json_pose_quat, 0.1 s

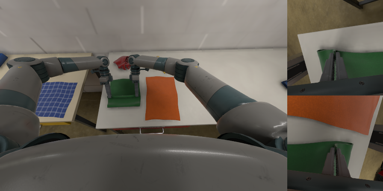R 496 54 851, -57 -2 -82, -82 -4 57, 6. L 484 266 850, -56 -3 -82, 82 4 -57, 6. Base. Head 0 62. Camera 122 2 1547, 47 0 -88, 0 -100 0
{"right": {"position": [0.496, 0.054, 0.851], "rotation": [0.215, 0.691, -0.658, -0.208], "gripper": 0.006}, "left": {"position": [0.484, 0.266, 0.850], "rotation": [0.203, -0.658, -0.692, 0.216], "gripper": 0.006}, "base": [0.000, 0.000, 0.000], "head": [0.000, 1.082]}

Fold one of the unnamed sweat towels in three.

{"right": {"position": [0.497, 0.054, 0.849], "rotation": [0.218, 0.690, -0.658, -0.209], "gripper": 0.007}, "left": {"position": [0.485, 0.266, 0.848], "rotation": [0.205, -0.657, -0.692, 0.217], "gripper": 0.007}}
